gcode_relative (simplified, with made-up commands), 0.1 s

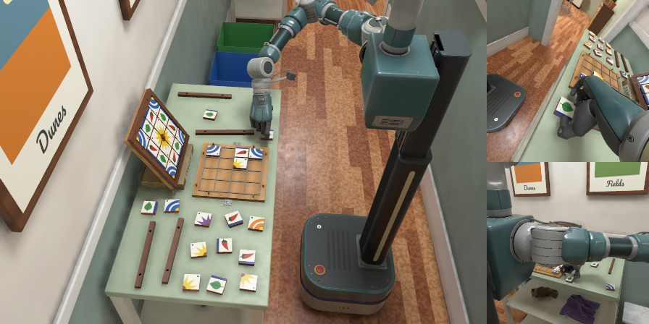R 380 -66 24, -14 1 -99, 0 100 1, 31, tips 15 15 108, 16 79 108, 7 44 74, -10 40 66, -21 39 60. Base. Camera 349 1054 1105, 7 -66 -74, -99 -10 0

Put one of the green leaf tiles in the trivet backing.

G91 G1 X-0.1 Y0.0 Z-5.5 A0.0 B0.0 C0.0 S30.9
